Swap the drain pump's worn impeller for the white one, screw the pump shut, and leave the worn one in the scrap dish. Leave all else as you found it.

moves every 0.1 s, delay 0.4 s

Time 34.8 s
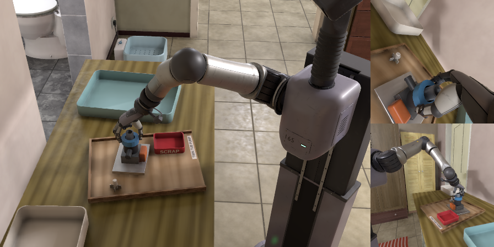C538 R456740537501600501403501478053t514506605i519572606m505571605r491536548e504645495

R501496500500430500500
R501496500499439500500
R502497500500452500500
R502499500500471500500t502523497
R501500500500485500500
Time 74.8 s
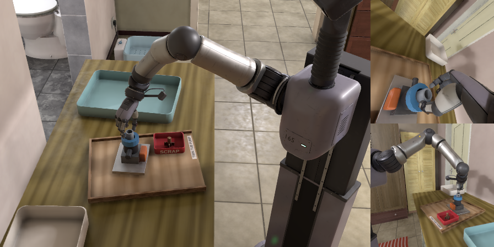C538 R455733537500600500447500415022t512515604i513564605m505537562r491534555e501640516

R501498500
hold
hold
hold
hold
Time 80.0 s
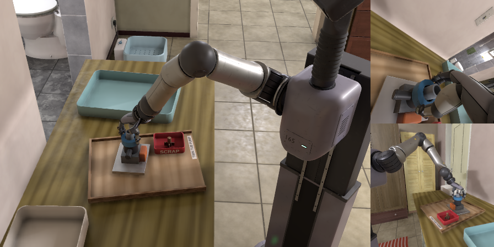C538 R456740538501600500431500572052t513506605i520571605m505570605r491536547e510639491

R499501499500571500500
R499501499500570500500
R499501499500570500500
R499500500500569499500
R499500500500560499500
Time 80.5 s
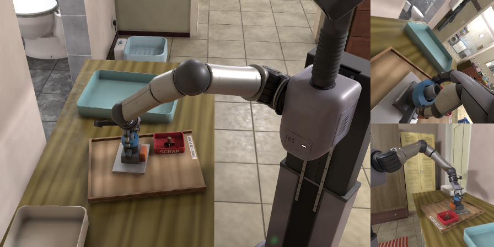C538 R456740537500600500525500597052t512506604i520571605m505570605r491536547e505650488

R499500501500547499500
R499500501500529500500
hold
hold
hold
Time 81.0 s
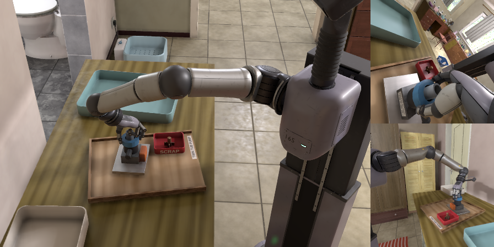C538 R456740537500600500594500534052t512506604i520571605m505571605r491536547e495661502

hold
Rt503518498i499491500m501492499
R500500501501497500500t501506500i500497500m500497500
R500500501501487500500t500499500i500501500m500501500
R500500501500475500500t500498500i500502500m500502500
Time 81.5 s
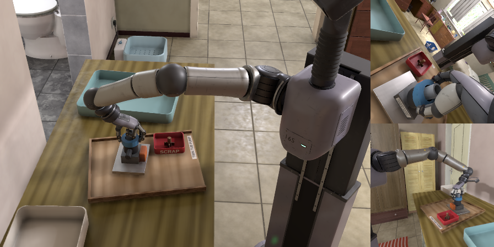C538 R456740537500600500600500509052t512507604i520572605m505571605r491536547e493663507

R500500500500459500500t500497500i500503500m500503500
R501500500500446500500t500496500i500503500m500503500
R501499499500437500500t500496500i500504500m500504500r500499504e520477463
R502498499500433500500t501497500i500502500
R501498499500432500500t501499500m501501500r500499505
R501498500501431500500r500499505
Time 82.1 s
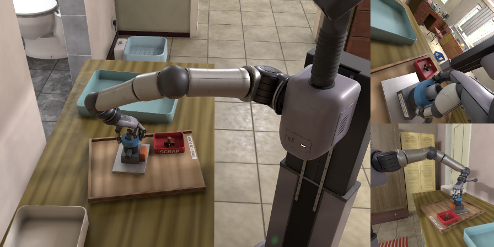C538 R456741537500600500592500539059t512504604i520575605m505575605r491536547e495662503

R501498500501431500500
R501498499501431500500
R501499499500431500500r500500501
R501499499500431500500
R501499499500431501500
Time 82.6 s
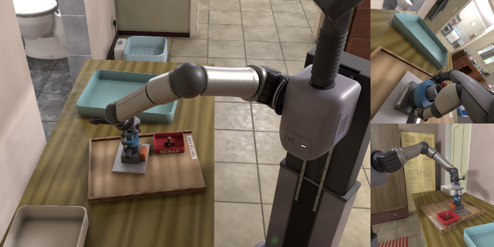C538 R456741537500600499532501595065t513501604i520578605m505578605r491534553e504652489

R501499498499431501500e495481531
R501499497499432501500
R502500497499432500500
R502500497499432500500
R502499498499431500500e486498554
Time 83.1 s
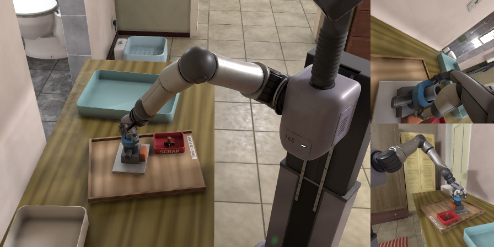C538 R456741538501600501432500573064t513501604i520578605m506578605r491534555e510641489

R502499498499431500500
R503499499499431500500
R503500499499431500500
R503500500500431500500
R503500501500432499500
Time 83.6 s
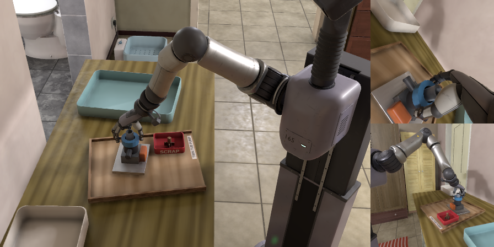C538 R455741537500600501400500495065t513500604i520578605m506578605r491534555e505636507

R503499501500432499500
R503499501500432499500
R503499500500432499500
R502499500500432500500
R502499500500432500500
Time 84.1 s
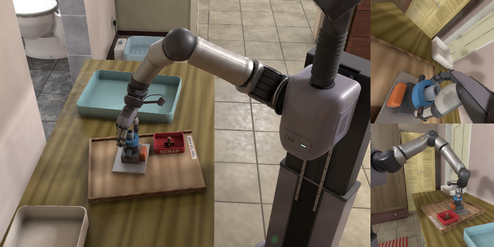C538 R455741537499600500458500409065t513500604i520578605m506578605r491534555e499643520

R501499500500432500500e492527493
R501499500500432500500
R501499500500432500500
R501499500500432500500e500516466
R501499499501432500500e502516453
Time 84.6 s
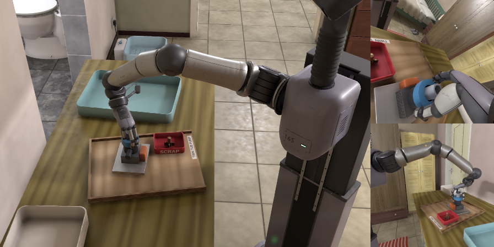C538 R456741537500600500551500414065t513500604i520578605m506578605r491534555e493656522

R501499499501432500500e509518439
R501499499500432499500e516520433
R501499499500431499500e523517432
R501499499500431499500e529510436
R501498499500431500500e532507441
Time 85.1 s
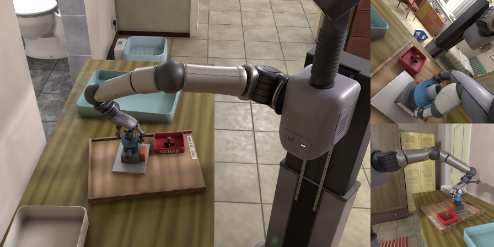C538 R456741537499600500599501484065t513500604i520578605m506578605r491534555e492663511

R502498500500431500500
R502497500501433500500
R502497500501442500500
R501498500502454500500
R501499500501471500500
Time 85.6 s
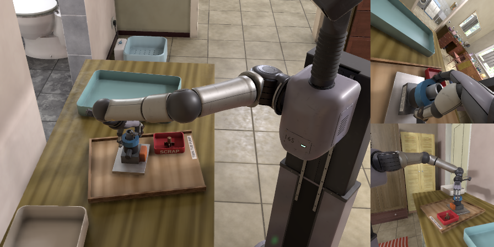C538 R456741537499600499562501579065t513500604i520578605m506578605r491534555e502669485

R501499500501485500500
hold
hold
hold
hold
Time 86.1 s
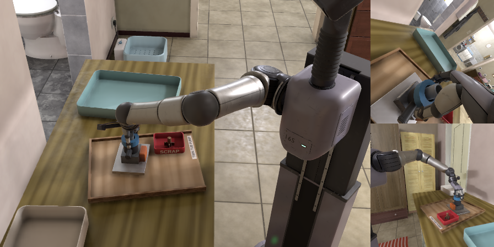C538 R456741537500600500498500600065t513500604i520578605m506578605r491534555e511662474

Rt500505500i500494500m500495500
R501499500500501500500
R501499500500502500500t500505500i500494500m500495500
R501499500500504500500t500505500i500499500m500495500
R501499500500512500500t500501500i500499500m500499500
R501499500500523500500t500509500i499495500m500496499r500500499
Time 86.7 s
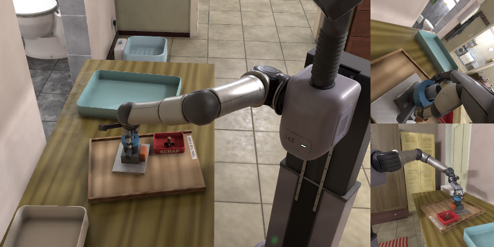C538 R456741537500600500495500600059t513503604i520574605m506575605r491534555e512662474

R501499500500540500500t501517499i499491500m499492499r500500497
R501500500500554500500t502523497i499488499m499489498
R501499500500563500500r500500498
R501499500500567500500t502523497i499487499m500488498r500500498
R501499500500568500500t502522497r500500498
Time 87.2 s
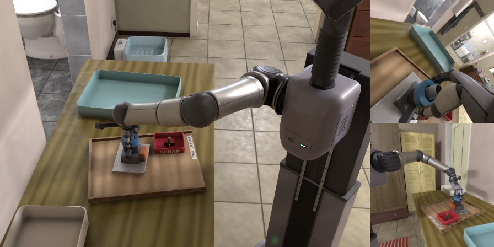C538 R456741537500600500512500599054t512506604i520572605m506573605r491534555e511664474

R501499499500569500500r500500498
R501499499500569499500
R501499499500569499500r500501498
R501499499499569500500
R501499499499568500500e490485543
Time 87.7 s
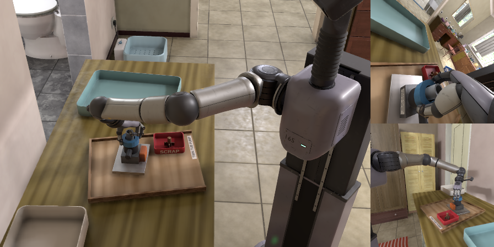C538 R456741537499600500585501553052t512507604i520572605m505572605r491534551e500672487

R501499499499569500500r500501498
R501499499499569500500
R500499499500569500500
R500499499500569500500
R500499499500569500500
